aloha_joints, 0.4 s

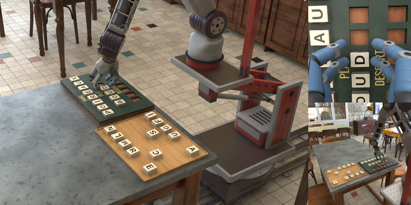R joints 1 35 121 -46 33 -140, 755 -104 46, 0 -38 -92, -100 1 0, 42, tips 18 -29 146, 18 29 147, -18 28 146, -18 -29 146. Torso joints 388. Base. Camera 1491 1342 936, -49 -70 -52, -83 55 4
[0.016, 0.605, 2.112, -0.795, 0.568, -2.441, 0.33, 0.018, -0.029, 0.146, 0.018, 0.029, 0.147, -0.018, 0.028, 0.146, -0.018, -0.029, 0.146, 0.388, 0.000, 0.000, 0.000]

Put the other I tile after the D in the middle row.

[-0.109, 0.531, 2.147, -0.701, 0.619, -2.440, 0.33, 0.018, -0.029, 0.146, 0.018, 0.029, 0.147, -0.018, 0.028, 0.146, -0.018, -0.028, 0.146, 0.388, 0.000, 0.000, 0.000]
